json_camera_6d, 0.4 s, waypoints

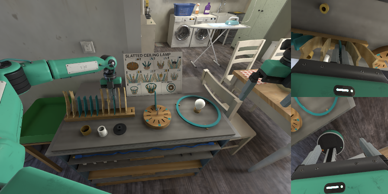R 379 8 384, 0 74 67, 97 16 -18, 110. L -191 3 723, 3 89 46, 100 -6 7, 4. Base. Head 14 42. Camera 603, 0 -74 -67
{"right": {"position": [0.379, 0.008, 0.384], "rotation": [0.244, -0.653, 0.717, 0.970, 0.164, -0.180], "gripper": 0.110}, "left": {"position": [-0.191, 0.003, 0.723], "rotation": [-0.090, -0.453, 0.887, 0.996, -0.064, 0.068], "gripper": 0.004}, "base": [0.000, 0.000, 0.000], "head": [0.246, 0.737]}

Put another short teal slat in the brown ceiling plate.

{"right": {"position": [0.379, 0.008, 0.384], "rotation": [0.244, -0.652, 0.718, 0.970, 0.165, -0.179], "gripper": 0.110}, "left": {"position": [-0.192, -0.019, 0.703], "rotation": [-0.090, -0.453, 0.887, 0.996, -0.064, 0.068], "gripper": 0.000}, "base": [0.000, 0.000, 0.000], "head": [0.245, 0.737]}
